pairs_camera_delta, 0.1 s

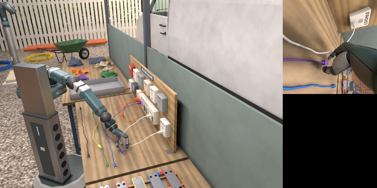R -126 364 1525, -1 99 -10, 99 0 -10, 17, tips 15 24 124, 15 69 125, 6 44 74. Base. Camera 964, -4 -91 -40

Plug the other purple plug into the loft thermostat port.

position x=+1 y=+9 z=+3 rotation rx=-0.1 ry=+0.0 rz=+0.0 thumb thumb_x=+0 thumb_y=-1 thumb_z=+0 index index_x=+0 index_y=+0 index_z=+1 middle middle_x=+0 middle_y=+0 middle_z=+0 | base forward=+0 left=+0 turn_left=+0.0
